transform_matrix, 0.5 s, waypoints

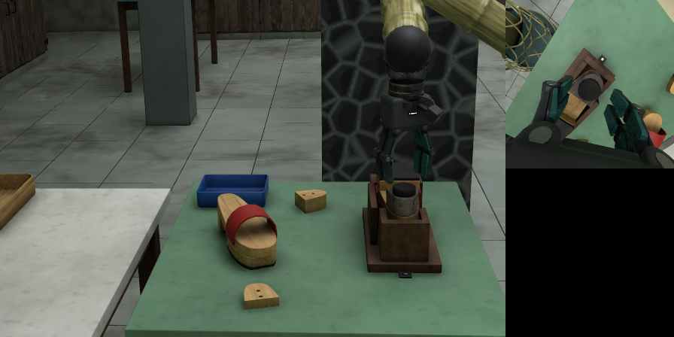R 600 156 190, 0 -1 -100, 96 27 0, 66. Camera 930 1662 704, -3 -95 -31, -100 4 -3
matrix: -0.270 0.963 0.000 0.600 0.963 0.270 -0.010 0.156 -0.010 -0.002 -1.000 0.190; gripper: 0.066

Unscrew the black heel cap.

matrix: -0.262 0.965 -0.001 0.600 0.965 0.262 -0.010 0.157 -0.009 -0.004 -1.000 0.164; gripper: 0.060
